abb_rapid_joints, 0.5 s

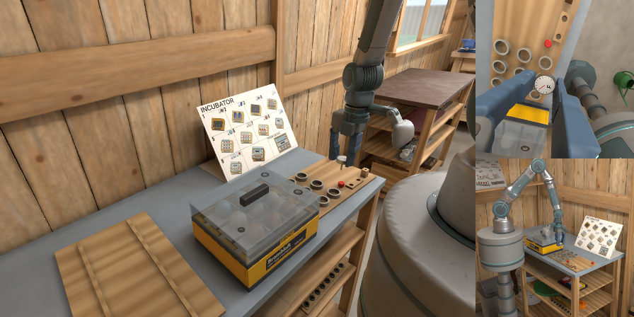R joints 14 38 127 0 15 -125, 434 -104 996, 0 0 -100, -94 -35 0, 34. Torso joints 375. Base. Camera -115 449 1420, 82 -30 -49, -37 -93 -5
MoveAbsJ [14.4,37.8,127.4,-0.1,14.7,-124.5], vmax, fine, tool0;
g_MoveTo 34.5;
Set_torso [375.3];
Set_base [0.0,0.0,0.0];

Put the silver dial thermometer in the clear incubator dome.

MoveAbsJ [-1.9,30.5,136.9,2.6,12.9,-111.3], vmax, fine, tool0;
g_MoveTo 29.6;
Set_base [0.0,0.2,0.0];
